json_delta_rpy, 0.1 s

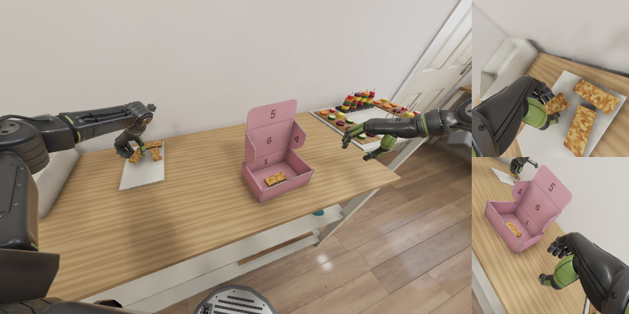R 528 -312 174, 11 17 -98, 55 81 21, 51, tips 15 14 124, 21 80 125, 4 80 125, -13 80 122, -28 83 109. L 552 505 46, 0 0 -100, 4 -100 0, 30, tips 15 -23 124, 21 -68 125, 4 -68 125, -13 -68 122, -28 -64 109. Base. Head 8 43. Camera 106 12 496, 72 10 -68, 14 -99 0

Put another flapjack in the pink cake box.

{"right": {"grip": 0.54}, "left": {"position": {"x": -6.1, "y": -15.2, "z": 13.4}, "rotation": {"roll": 0.0, "pitch": -0.1, "yaw": -1.5}, "grip": 0.16}}
